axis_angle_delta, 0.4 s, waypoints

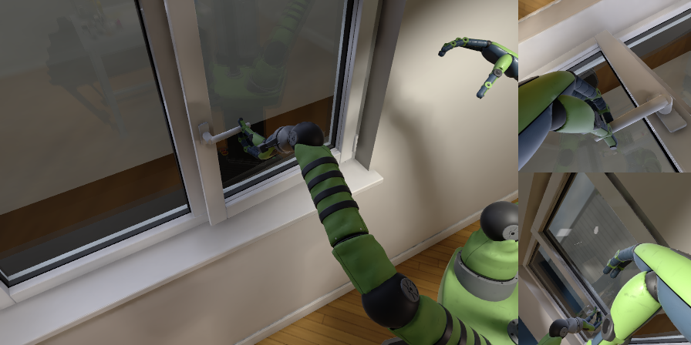R 292 -307 1582, 74 66 -14, 65 -65 38, 118, tips 15 -28 141, 23 110 144, 6 110 144. L 812 -169 1421, 81 -58 5, -6 0 100, 14, tips 15 -28 147, 23 -57 143, 6 -57 142. Camera 495 628 2095, 23 -67 -71, -96 -29 -4

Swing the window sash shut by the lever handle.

right position: 0.0 0.0 0.0; rotation: -0.47 -0.50 0.73 0.1
left position: 2.4 -1.8 -0.4; rotation: -0.04 -0.20 -0.98 2.4; gripper: 0.0; thumb: 0.2 -2.4 -0.2; index: -0.2 1.3 -0.5; middle: 0.0 0.4 -0.2
